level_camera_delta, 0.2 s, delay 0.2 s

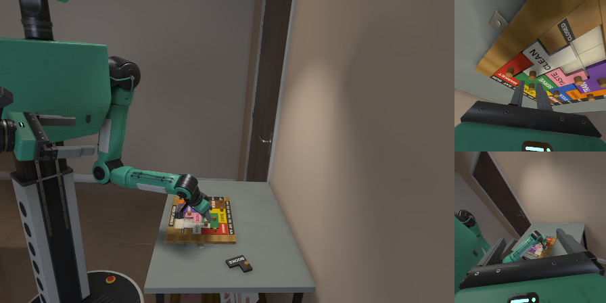R -324 208 586, 67 17 72, 66 30 -69, 110. L -39 666 962, 37 86 34, -69 1 73, 25. Base. Camera 727, 3 36 93, 100 -7 0

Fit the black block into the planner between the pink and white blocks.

R500500500500500500500 L522494473499524501517 B500500500
